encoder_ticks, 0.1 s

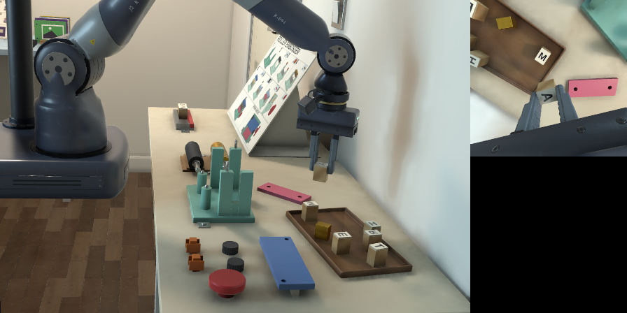R joints 16 47 75 0 58 105, 556 -146 104, 0 0 -100, -85 52 0, 25. Torso joints 484. Base. Camera 178 -1232 490, 17 93 -32, 98 -16 7
2234,2583,2899,2048,2708,3243,25,484,0,0,2048

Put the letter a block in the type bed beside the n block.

2179,2538,2970,2048,2682,3122,0,484,0,0,2048
